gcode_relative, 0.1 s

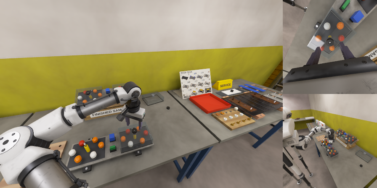R 605 -90 155, 1 0 -100, 62 79 0, 62. Base. Camera 255 -26 581, 81 -25 -53, -29 -96 0

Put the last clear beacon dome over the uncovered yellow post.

G4 P0
